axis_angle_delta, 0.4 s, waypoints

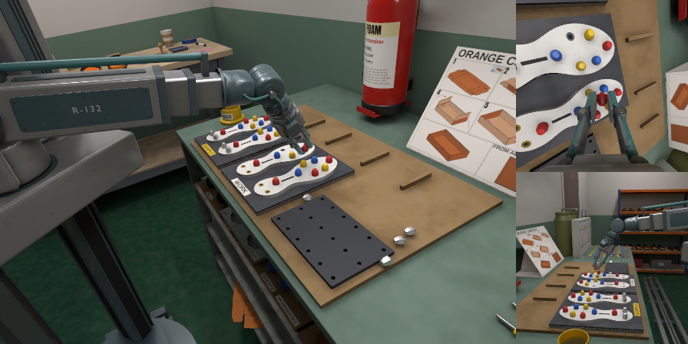R 432 500 101, 15 46 -88, 68 60 43, 17. Base. Camera 740 -208 525, -46 70 -54, 87 47 -12

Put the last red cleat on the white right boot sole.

position: -5.9 3.8 -0.6; rotation: -0.69 -0.46 0.56 33.5; gripper: 0.0
base: 0.0 0.0 0.0
